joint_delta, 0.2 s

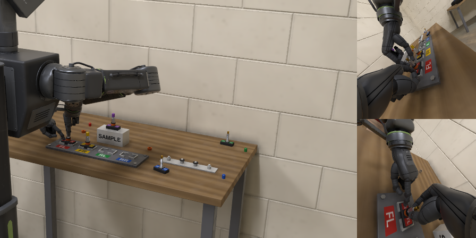R joints 85 26 -111 123 37 -57 74, 402 32 919, 0 0 -100, 74 67 0, 3, tips 13 28 105, 13 50 105, 5 38 53, -8 36 47, -18 35 43. L joints 73 62 -111 124 46 -16 18, 388 107 876, 9 -20 -97, -42 88 -22, 0, tips 28 -66 79, 24 -94 101, 4 -34 54, -8 -32 50, -18 -32 46. Torso joints 761. Base. Camera -1048 -973 1567, 89 33 -31, 37 -93 5

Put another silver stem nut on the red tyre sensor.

R500500500500501500500506t498496500i502504500m500500503r500499502l500499502 L500497499498500494501500t500499500i500504501m500500500r500500500l500500500 B500500500
